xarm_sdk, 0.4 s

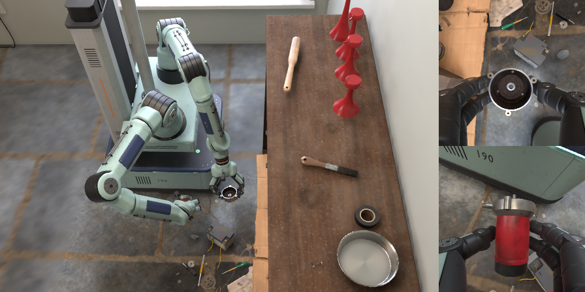R 128 -409 201, -7 52 -85, 95 29 10, 46, tips 0 -34 176, 15 35 178, -15 33 177. L 325 -338 226, 14 -34 -93, -99 -11 -11, 60, tips 0 41 176, 15 -41 177, -15 -42 177. Camera 428 -1409 2081, -7 58 -81, 100 5 -5
right.set_servo_cartesian([127.9, -409.4, 200.7, 173.5, -31.2, 110.1])
right.set_gripper_position(259)
right.move_thumb(0.0, -34.4, 175.7)
right.move_index(15.2, 35.5, 177.8)
right.move_middle(-15.2, 33.5, 177.4)
left.set_servo_cartesian([325.3, -338.1, 225.7, -173.4, -20.9, -85.9])
left.set_gripper_position(337)
left.move_thumb(0.0, 41.5, 175.7)
left.move_index(15.2, -41.1, 177.5)
left.move_middle(-15.2, -41.7, 177.4)

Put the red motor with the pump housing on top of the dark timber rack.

right.set_servo_cartesian([151.0, -438.8, 289.4, 173.5, -37.1, 107.5])
right.set_gripper_position(177)
right.move_thumb(0.0, -3.7, 164.8)
right.move_index(15.2, 8.7, 169.9)
right.move_middle(-15.2, 10.8, 171.1)
left.set_servo_cartesian([315.4, -352.5, 325.4, -164.7, -28.0, -103.3])
left.set_gripper_position(255)
left.move_thumb(0.0, 9.4, 166.6)
left.move_index(15.2, -15.1, 171.5)
left.move_middle(-15.2, -15.2, 171.4)
